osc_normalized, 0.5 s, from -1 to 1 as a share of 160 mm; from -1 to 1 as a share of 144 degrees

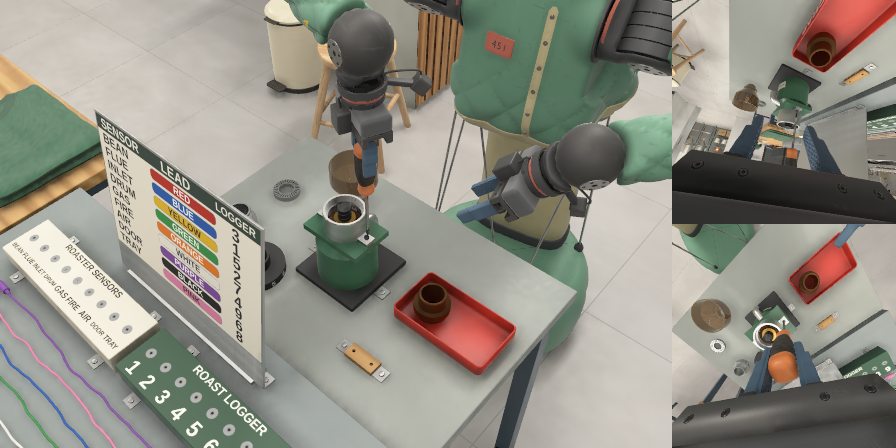R 692 -35 305, -1 0 -100, 59 81 0, 28. L 625 124 241, 7 -71 -70, 99 10 0, 56. Camera 1343 394 989, -55 -42 -72, -56 83 -5

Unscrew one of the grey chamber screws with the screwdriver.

[-0.005, 0.002, -0.037, 0.000, -0.002, -0.084, 1.00, -0.002, 0.002, 0.001, 0.000, 0.000, 0.000, -0.01]
